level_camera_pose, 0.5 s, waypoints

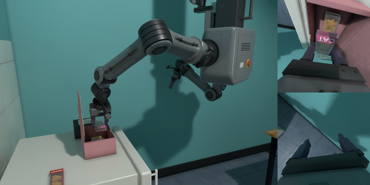R 279 336 1747, -28 89 37, 32 -28 90, 94. L -202 376 962, -16 89 43, -94 0 -34, 53. Camera 1355, 0 22 97, 100 2 0
R570584687472589537532472590094 L450594491484589543406500466053

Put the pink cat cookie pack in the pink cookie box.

L447602490484589543406499466047
